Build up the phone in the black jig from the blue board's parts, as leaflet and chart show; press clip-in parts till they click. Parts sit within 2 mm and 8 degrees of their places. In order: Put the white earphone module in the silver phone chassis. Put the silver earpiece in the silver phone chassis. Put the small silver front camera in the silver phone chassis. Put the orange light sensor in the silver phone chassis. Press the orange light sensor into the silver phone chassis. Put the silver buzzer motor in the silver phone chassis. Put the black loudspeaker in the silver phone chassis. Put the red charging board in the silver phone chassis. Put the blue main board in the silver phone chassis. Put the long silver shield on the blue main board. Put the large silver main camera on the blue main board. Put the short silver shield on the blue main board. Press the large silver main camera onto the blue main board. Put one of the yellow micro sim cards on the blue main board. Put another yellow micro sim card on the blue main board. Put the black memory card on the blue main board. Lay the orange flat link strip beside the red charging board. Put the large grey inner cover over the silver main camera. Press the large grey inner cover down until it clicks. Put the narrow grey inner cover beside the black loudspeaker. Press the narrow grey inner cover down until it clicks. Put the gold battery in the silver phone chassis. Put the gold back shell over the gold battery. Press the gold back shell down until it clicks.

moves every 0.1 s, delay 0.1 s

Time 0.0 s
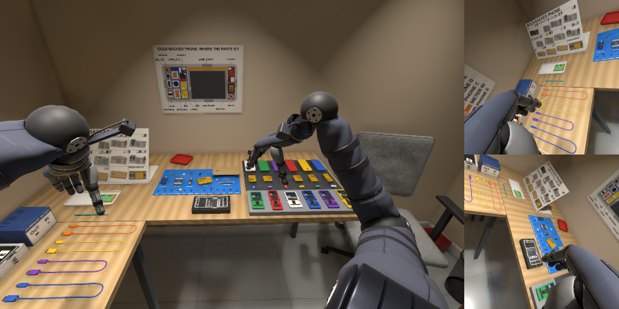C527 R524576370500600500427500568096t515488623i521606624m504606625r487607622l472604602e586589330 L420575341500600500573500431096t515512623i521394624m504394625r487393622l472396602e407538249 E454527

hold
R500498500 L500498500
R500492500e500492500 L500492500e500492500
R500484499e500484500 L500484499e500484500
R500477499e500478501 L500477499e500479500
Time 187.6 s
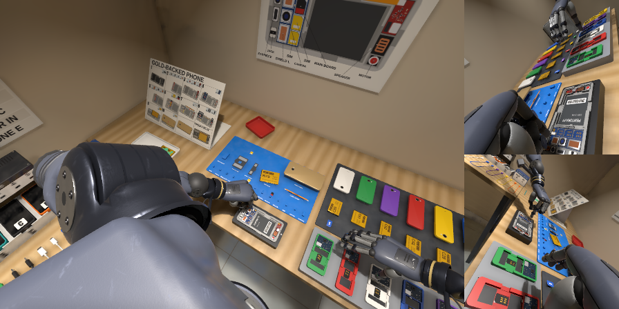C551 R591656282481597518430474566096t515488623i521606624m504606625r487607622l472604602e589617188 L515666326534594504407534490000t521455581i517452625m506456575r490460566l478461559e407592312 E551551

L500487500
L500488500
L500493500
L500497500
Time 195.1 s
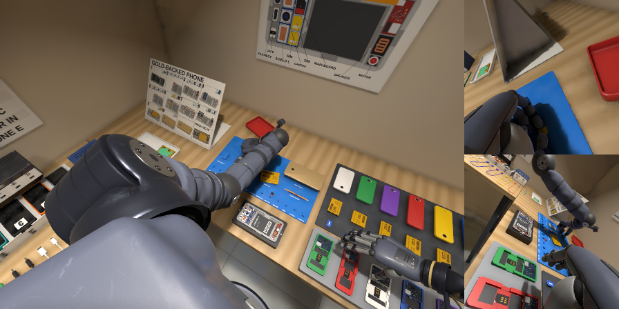C551 R591656282481597518430474566096t515488623i521606624m504606625r487607622l472604602e589617188 L522680396504599512590501457001t517465606i518441607m506457574r490460566l478461559e494620316 E551551

Lt500502500i500501500
Lt500501499m500500498r500500498l501500499
Lt500500499i500502499m500500497r500500497l501500498
L500501499t500499500i500501500
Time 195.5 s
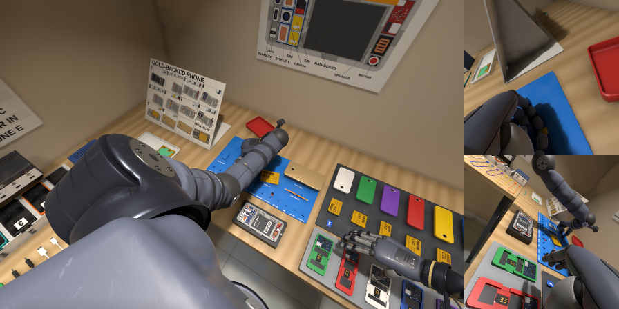C551 R591656282481597518430474566096t515488623i521606624m504606625r487607622l472604602e590617188 L522680396504599512590502457001t517466605i518443607m506457573r490460565l479461559e494620316 E551551

L500498499m500500498r500500498l500500498
L501494499
L500490500t500498500
Li500502499
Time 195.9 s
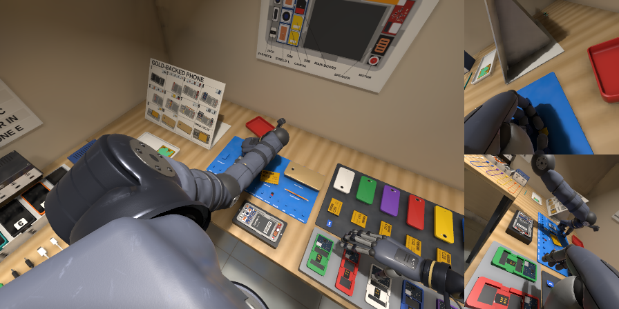C551 R591656282481597518430474566096t515488623i521606624m504606625r487607622l472604602e589617188 L522678396504599511590501457001t517466606i518443608m506456571r490460563l479461557e494620315 E551551

hold
L500500500
hold
L500498500
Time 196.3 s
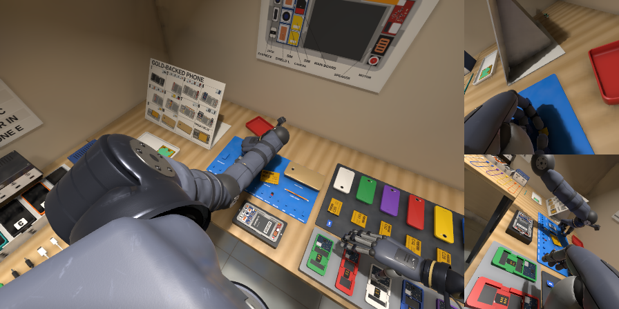C551 R591656282481597518430474566096t515488623i521606624m504606625r487607622l472604602e589617188 L522677396504599511590501457001t517466607i518443608m506456571r490460563l479461556e494620315 E551551

L500492500
L500485498
L499478492
L498475482
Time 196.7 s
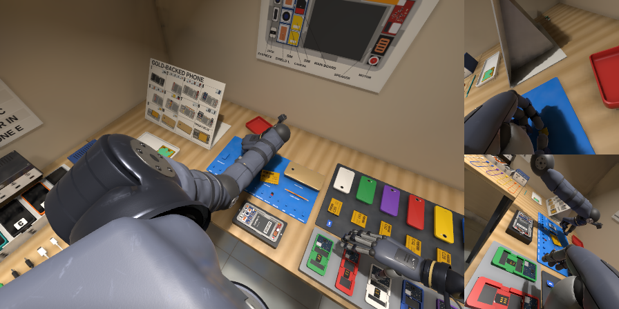C551 R591656282481597518430474566096t515488623i521606624m504606625r487607622l472604602e589617188 L522672395504599512590501457001t517466607i518443608m506456571r490460563l479461556e493620315 E551551

L496480468
L495488456500501501500e482517470
L494495449e480518466
L494499447500501500500e481516462
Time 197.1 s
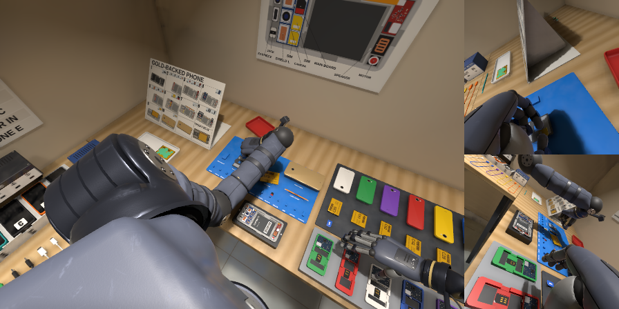C551 R591656282481597518430474566096t515488623i521606624m504606625r487607622l472604602e589617188 L520665381504599512590502456001t517466607i518443608m506456571r490460563l479461556e488626306 E551551

L494500446500501500500e482513461
L495500446
L494501446500501500500
L494501446e481505463
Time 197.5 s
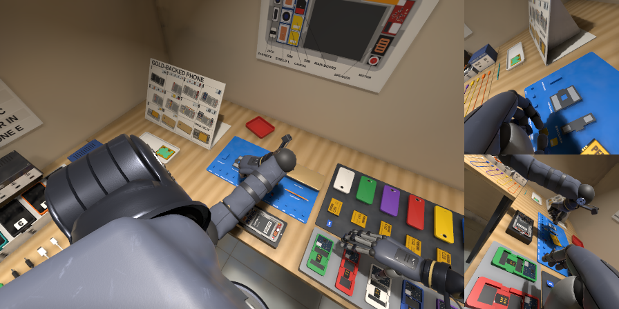C551 R591656282481597518430474566096t515488623i521606624m504606625r487607622l472604602e589617188 L518664358504599512589502455001t517466607i518443608m506456571r490460563l479461556e480632289 E551551

L494501446499501501500e478503470
L494501447e479501471
L494501449499501500500e483499465
L495502451
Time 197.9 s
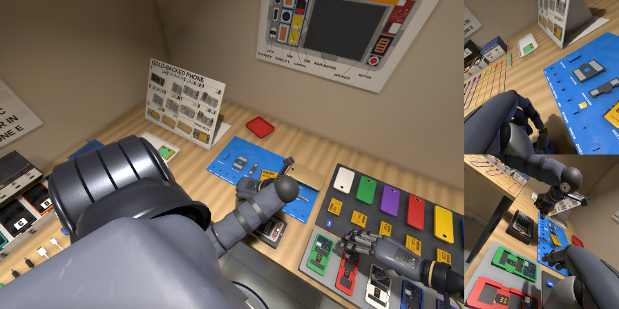C551 R591656282481597518430474566096t515488623i521606624m504606625r487607622l472604602e589617188 L515665334504599512589502454001t517466607i518443608m506456571r490460563l479461556e471633275 E551551

L496506457500501500500
L496510465e484496480
L497515476e485498494
L498518486e487500503
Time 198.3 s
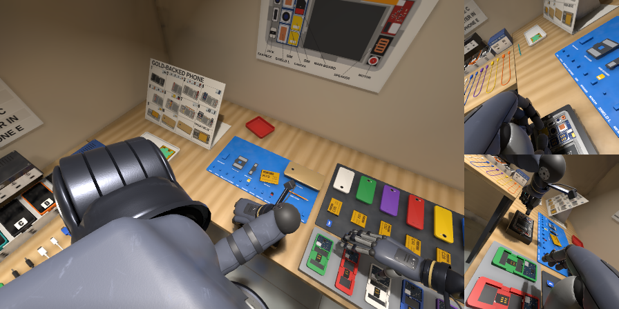C551 R591656282481597518430474566096t515488623i521606624m504606625r487607622l472604602e589617188 L514668318504599512588502453001t517466607i518443608m506456571r490460563l479461556e465632262 E551551

L499516493e491501506
L499512498e494501507
L500506499
L500502500
